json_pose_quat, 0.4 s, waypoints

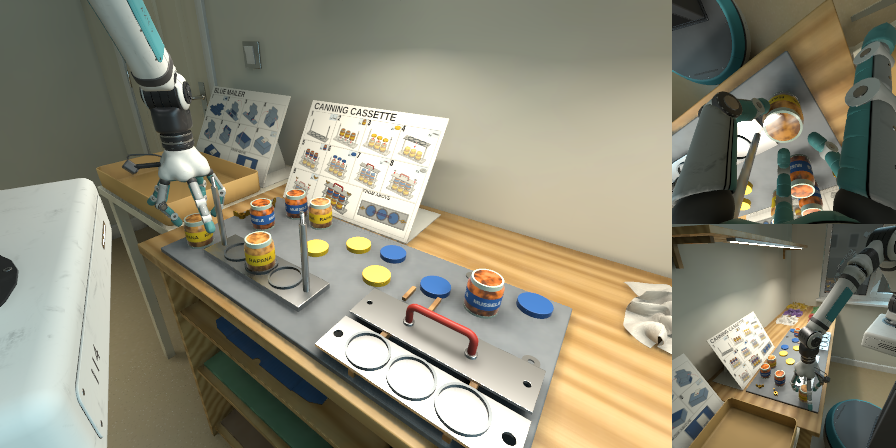R 285 498 909, 0 0 -100, 91 41 0, 64, tips 0 -40 147, 110 -36 132, 24 33 147, -24 32 147, -112 -36 129. Base. Camera 227 -247 1252, 43 76 -48, 87 -49 -1
{"arm": {"position": [0.285, 0.498, 0.909], "rotation": [0.002, 0.545, 0.839, 0.000], "gripper": 0.064, "thumb": [0.000, -0.040, 0.147], "index": [0.110, -0.036, 0.132], "middle": [0.024, 0.033, 0.147], "ring": [-0.024, 0.032, 0.147], "little": [-0.112, -0.036, 0.129]}, "base": [0.000, 0.000, 0.000]}

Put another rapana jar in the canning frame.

{"arm": {"position": [0.285, 0.498, 0.898], "rotation": [0.001, 0.543, 0.840, 0.001], "thumb": [0.000, -0.041, 0.147], "index": [0.113, -0.037, 0.129], "middle": [0.023, 0.032, 0.147], "ring": [-0.024, 0.033, 0.147], "little": [-0.113, -0.036, 0.129]}}
